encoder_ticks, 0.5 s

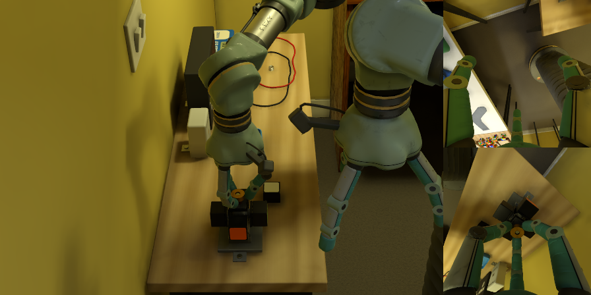R joints 92 8 -109 56 -105 91 -151, 621 -63 106, 0 0 -100, 99 -16 0, 22, tips 0 -19 147, 17 9 147, -17 9 146. L joints 111 41 -96 94 -114 119 -77, 512 230 305, 0 0 -100, 0 -100 0, 142, tips 0 82 147, 71 -41 147, -71 -41 147. Torso joints 356. Camera 783 786 862, -13 -79 -60, -97 21 -7
3099,2138,811,2683,859,3080,325,22,0,-19,147,17,9,147,-17,9,146,3313,2510,954,3114,751,3402,1170,142,0,82,147,71,-41,147,-71,-41,147,356

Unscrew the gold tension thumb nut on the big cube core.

3080,2144,866,2680,796,3123,964,29,0,-23,146,20,12,147,-19,11,146,3316,2509,953,3112,752,3405,1167,142,0,82,147,71,-41,147,-71,-41,147,354
